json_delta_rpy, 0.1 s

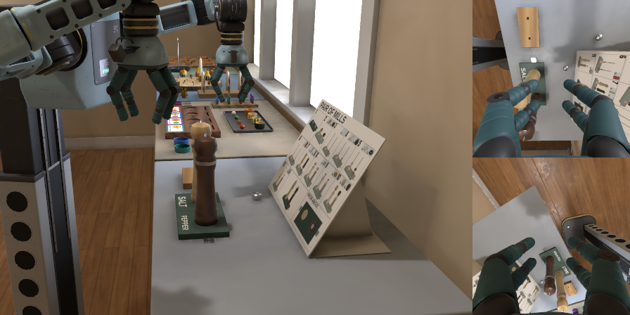R 313 -361 342, 0 0 -100, -98 21 0, 48, tips 18 -32 131, 19 32 131, -19 32 131, -19 -32 131. L 414 87 290, -1 0 -100, 97 23 0, 36, tips 19 26 131, 19 -26 131, -19 -25 131, -19 26 131. Base. Camera 572 -1211 542, -10 95 -31, 99 11 1

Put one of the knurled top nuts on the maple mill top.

{"left": {"position": {"x": 5.6, "y": -2.2, "z": -16.9}, "rotation": {"roll": 0.0, "pitch": 0.1, "yaw": -1.1}}}
